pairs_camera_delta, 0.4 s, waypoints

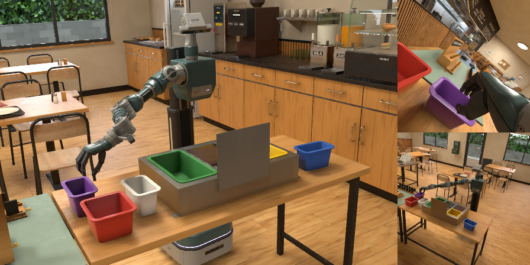R -420 152 1570, -29 96 4, -73 -19 -66, 28, tips 15 25 125, 21 69 126, 4 68 125, -12 69 122, -27 71 110. Base. Camera 756, -4 -95 -31

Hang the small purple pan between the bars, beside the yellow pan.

position x=+6 y=+42 z=+17 rotation rx=+0.6 ry=+0.3 rz=-0.8 grip=+1 thumb thumb_x=+0 thumb_y=+0 thumb_z=+0 index index_x=+0 index_y=+0 index_z=+0 middle middle_x=+0 middle_y=+0 middle_z=+0 little little_x=+0 little_y=+0 little_z=+0 | base forward=+0 left=+0 turn_left=+0.0
